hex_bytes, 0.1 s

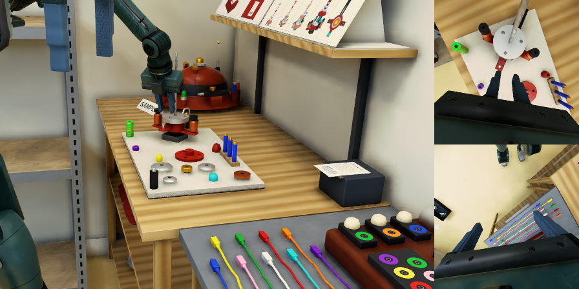R -159 97 615, 0 100 0, 20 0 98, 110. L -133 374 1421, 10 93 35, 95 1 -30, 25. Base. Camera 1273, 1 32 95, 100 -4 0

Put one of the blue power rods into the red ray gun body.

80080080080080080000078A9047EE83E8A5782C63800800800
